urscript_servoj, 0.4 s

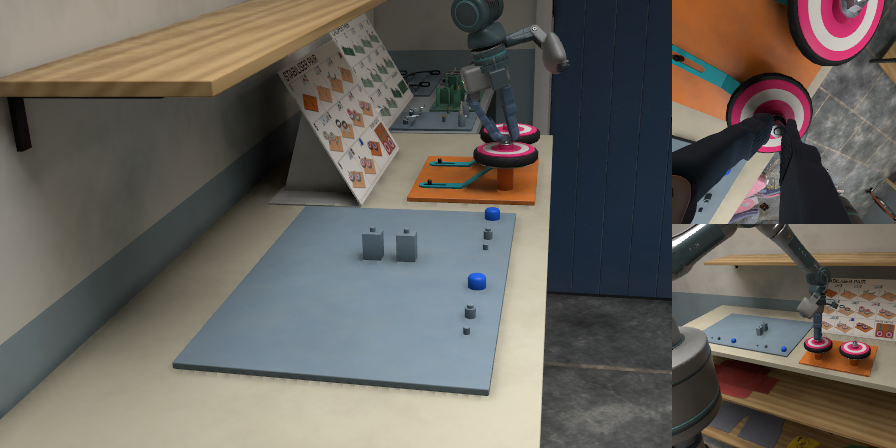R joints 59 56 83 -14 52 -132, 298 -533 122, -26 4 -97, -96 10 26, 15. Torso joints 320. Base. Camera 818 1022 536, -10 -93 -34, -99 13 -5
servoj([1.0239, 0.9738, 1.4554, -0.2525, 0.9003, -2.3095])
rq_move(213)
set_torso([0.320])
set_base([0.000, 0.000, 0.0000])

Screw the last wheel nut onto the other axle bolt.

servoj([1.1027, 1.0117, 1.3686, 0.0158, 1.0167, -1.5764])
rq_move(255)
set_base([0.000, 0.000, 0.0001])
